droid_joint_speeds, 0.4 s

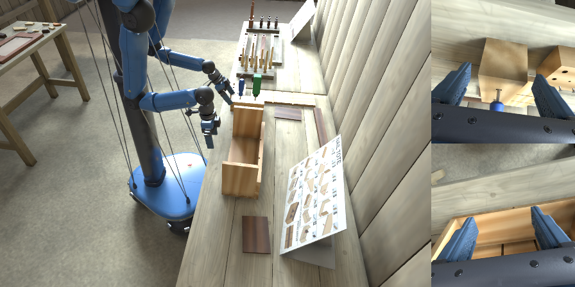R joints 6 -20 130 0 -103 -6, 328 -243 160, 13 -2 -99, 0 100 -2, 80. L joints -4 -33 115 -5 -48 8, 353 209 74, 57 2 -82, -3 100 0, 92. Torso joints 757. Base. Camera 502 -1117 993, -13 71 -69, 98 17 -1

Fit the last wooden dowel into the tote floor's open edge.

[0.00, -0.01, 0.01, 0.00, 0.00, 0.00, 0.15, 0.03, 0.18, -0.32, 0.01, 0.14, -0.03, 0.03, 0.000, 0.000, 0.000, 0.000]
